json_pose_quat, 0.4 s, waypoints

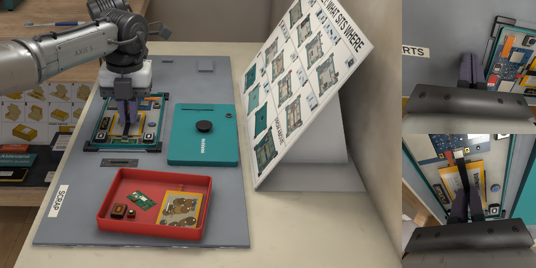R 574 112 37, 0 0 -100, 99 15 0, 9. L 546 269 26, 29 4 -95, 14 -99 0, 1. Base. Camera 850 -690 518, -13 84 -53, 99 16 1
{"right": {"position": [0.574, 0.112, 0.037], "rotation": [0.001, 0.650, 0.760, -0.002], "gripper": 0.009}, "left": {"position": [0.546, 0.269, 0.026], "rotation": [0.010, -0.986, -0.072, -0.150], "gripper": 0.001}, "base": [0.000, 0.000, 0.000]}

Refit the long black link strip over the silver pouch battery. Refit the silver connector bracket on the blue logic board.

{"right": {"position": [0.574, 0.113, 0.027], "rotation": [0.001, 0.650, 0.760, -0.001], "gripper": 0.000}, "left": {"gripper": 0.000}}
